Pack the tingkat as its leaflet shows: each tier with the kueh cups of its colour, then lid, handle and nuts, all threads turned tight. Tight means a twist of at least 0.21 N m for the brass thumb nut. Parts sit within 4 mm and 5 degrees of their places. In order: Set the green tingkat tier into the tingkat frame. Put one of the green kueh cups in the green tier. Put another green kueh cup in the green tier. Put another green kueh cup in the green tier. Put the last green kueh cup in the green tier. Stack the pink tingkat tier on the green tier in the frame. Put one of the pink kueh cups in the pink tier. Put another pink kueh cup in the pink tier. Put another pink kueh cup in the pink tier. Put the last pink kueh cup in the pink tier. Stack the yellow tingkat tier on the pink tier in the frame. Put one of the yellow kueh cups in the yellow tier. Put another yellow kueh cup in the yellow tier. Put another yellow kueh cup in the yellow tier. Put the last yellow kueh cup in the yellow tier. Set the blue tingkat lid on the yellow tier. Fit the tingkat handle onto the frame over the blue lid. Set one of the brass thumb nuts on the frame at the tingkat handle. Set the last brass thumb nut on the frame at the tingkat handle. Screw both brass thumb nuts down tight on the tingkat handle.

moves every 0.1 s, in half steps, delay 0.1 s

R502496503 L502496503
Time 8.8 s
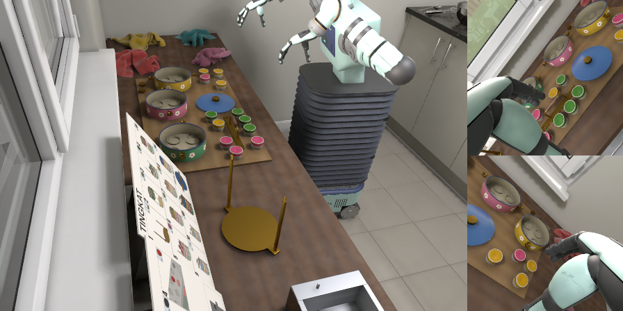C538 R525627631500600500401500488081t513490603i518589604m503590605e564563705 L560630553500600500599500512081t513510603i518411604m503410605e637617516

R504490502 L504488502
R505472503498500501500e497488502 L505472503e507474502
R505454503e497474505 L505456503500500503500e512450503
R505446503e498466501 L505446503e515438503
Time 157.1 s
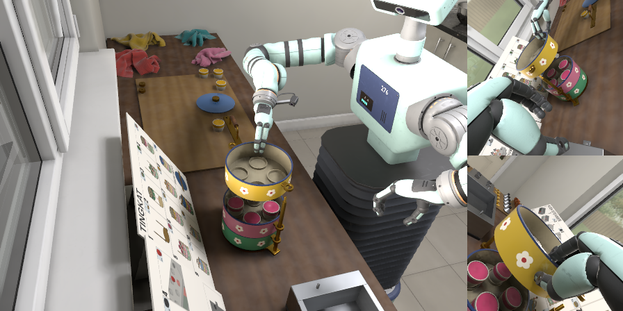C538 R524641438490592461479460411000t514542600i518552607m505553605e527627547 L585629372493600504586508450038t513486604i518435605m504435605e661635359

R502508503
R502498503
hold
hold
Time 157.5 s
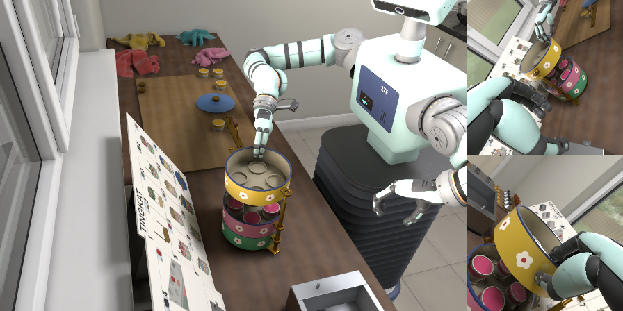C538 R524645438490592462478460411000t514542600i518552607m505553605e527629547 L585629372493600504586508450038t513486604i518435605m504435605e661635359

hold
hold
R502494506
hold
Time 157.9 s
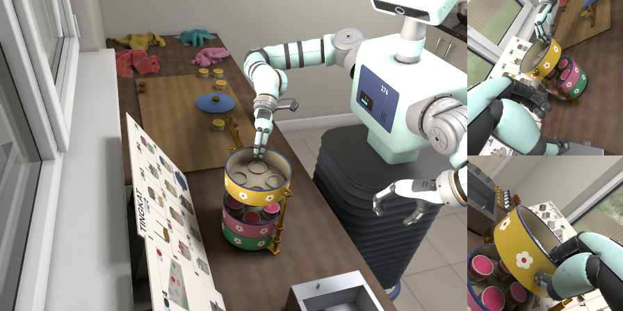C538 R524645438490592462478460411000t514542600i518552607m505553605e527629547 L585629372493600504586508450038t513486604i518435605m504435605e661635359

R501496504
hold
hold
R503502500497502500500
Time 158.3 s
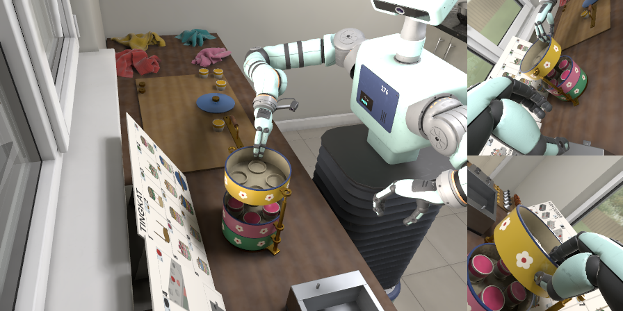C538 R524645438490592462478460411000t514542600i518552607m505553605e527629548 L585629372493600504586508450038t513486604i518435605m504435605e661635359

R503510500497504500500
R504518502
R502522503
R501522502
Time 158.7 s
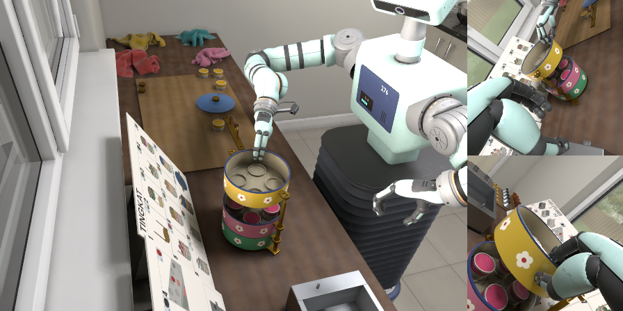C538 R524648438489592461477460411000t514542600i518552607m505553605e528632548 L585629372493600504586508450038t513486604i518435605m504435605e661635359

R502524503
R502528503498502501500
R502530503497502502500
R502528503495500504500
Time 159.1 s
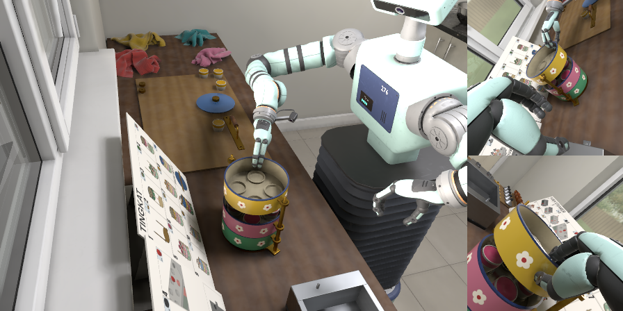C538 R524654438489592461476460412000t514542600i518552607m505553605e530637548 L585629372493600504586508450038t513486604i518435605m504435605e661635359

R501524504
R501518504
R502514503497500500500
R501506502
